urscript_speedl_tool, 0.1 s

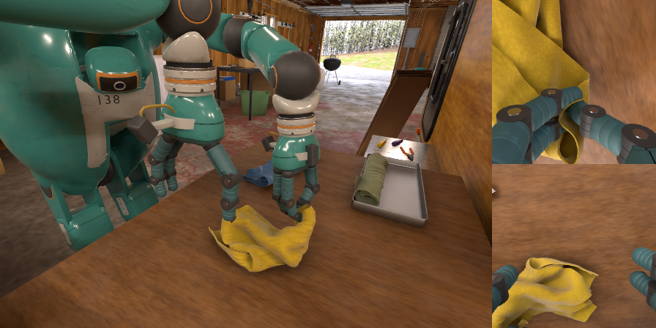R -66 200 324, -1 100 0, -84 -1 54, 100, tips 0 -59 145, 12 58 146, -12 58 147. L 103 272 399, 12 99 -7, 84 -6 54, 0, tips 0 2 144, 12 -1 147, -12 -1 146. Base. Camera 1138, 1 41 91, 100 -3 0

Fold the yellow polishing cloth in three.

speedl(in_tool([0.000, 0.000, 0.000, 0.00, 0.00, 0.00]), a=5) # right
rq_move(53) # right
set_thumb([0.000, 0.000, 0.000]) # right
set_index([0.000, 0.000, 0.000]) # right
set_middle([0.000, 0.000, 0.000]) # right
speedl(in_tool([0.001, 0.024, -0.069, 0.04, -0.02, 0.25]), a=5) # left
rq_move(255) # left
set_thumb([0.000, 0.000, 0.000]) # left
set_index([0.000, 0.000, 0.000]) # left
set_middle([0.000, 0.000, 0.000]) # left
set_base([0.000, 0.000, 0.00])
